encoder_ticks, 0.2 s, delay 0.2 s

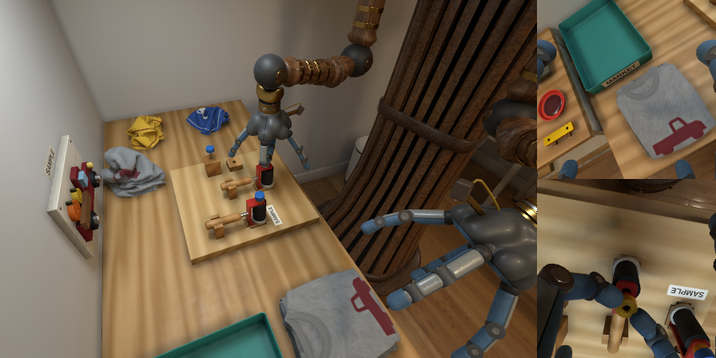R joints 10 -3 -17 108 -1 -107 -33, 499 -184 142, -2 0 -100, 77 64 -2, 18, tips 0 -19 161, 121 0 175, 0 19 161, -121 0 175. L joints 26 -7 0 120 32 -84 65, 603 326 276, 62 -29 -73, -16 -96 24, 195, tips 0 110 179, 110 0 179, 0 -110 179, -110 0 179. Torso joints 607. Base. Camera 923 337 699, -46 -56 -69, -79 61 3
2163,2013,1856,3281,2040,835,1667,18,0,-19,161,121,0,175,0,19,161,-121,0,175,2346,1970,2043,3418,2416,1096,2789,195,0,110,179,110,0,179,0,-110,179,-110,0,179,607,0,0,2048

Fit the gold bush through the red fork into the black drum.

2164,2012,1858,3265,2041,849,1665,3,0,-12,156,117,0,176,-1,9,155,-117,0,176,2346,1970,2043,3418,2416,1096,2789,195,0,110,179,110,0,179,0,-110,179,-110,0,179,607,0,0,2048
